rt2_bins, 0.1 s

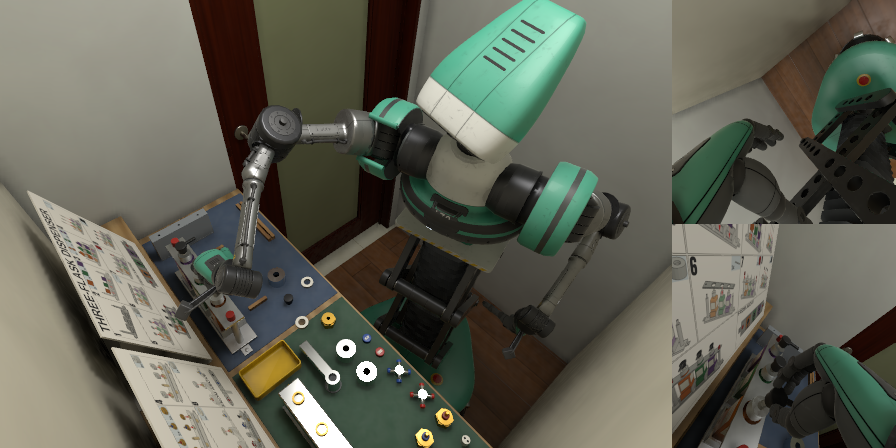R 539 -337 1061, -5 -22 -97, -24 -95 23, 18, tips 14 29 124, 24 61 126, 6 62 125, -10 43 56, -22 42 51. L 20 207 748, -38 -75 -54, 29 -65 70, 96, tips 15 12 123, 21 -106 124, 4 -106 125, -13 -107 122, -28 -104 102. Base. Camera 782 184 1846, -53 -39 -76, -59 81 0

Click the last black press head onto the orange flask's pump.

0 128 128 126 128 128 128 247 128 128 128 128 128 128 128 128 128 128 128 128 128 128 128 128 128 128 128 128 128 0 128 128 128 128 128 128 128 128 128 128 128 128 128 128 128 128 128 128
